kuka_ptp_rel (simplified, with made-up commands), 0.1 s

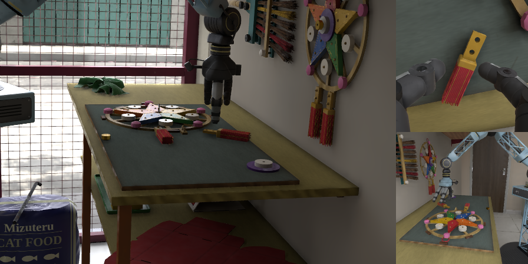R joints 39 41 27 97 -23 48 -45, 719 -229 86, 0 1 -100, 73 69 0, 40, tips 0 -33 176, 30 122 159, 0 31 178, -30 125 157. Torso joints 467. Base. Camera -670 -1577 517, 68 69 -25, 72 -69 5

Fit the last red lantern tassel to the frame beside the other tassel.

PTP_REL {A1 -0.80, A2 0.61, A3 -1.03, A4 -1.19, A5 0.52, A6 0.47, A7 3.51}
GRIP(40.8)
SET_torso({t1 0.9})
